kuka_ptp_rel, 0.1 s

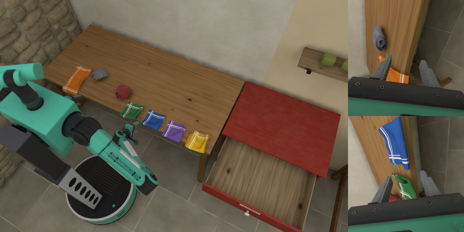R joints -12 55 -49 132 -29 -62 170, 376 -251 874, 78 0 -62, -62 0 -78, 59. L joints 15 62 -82 129 -36 -69 11, 383 263 866, 82 0 -57, -57 -2 -82, 59. Torso joints 765. Base. Camera -220 -915 2385, 45 27 -85, 47 -88 -4

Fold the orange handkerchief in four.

R: PTP_REL {A1 -0.10, A2 0.04, A3 0.00, A4 0.07, A5 -0.14, A6 -0.01, A7 0.07}
L: PTP_REL {A1 -0.06, A2 0.03, A3 -0.03, A4 0.07, A5 -0.12, A6 -0.07, A7 0.03}
SET_base({forward -0.6, left 26.6, turn_left 0.02})
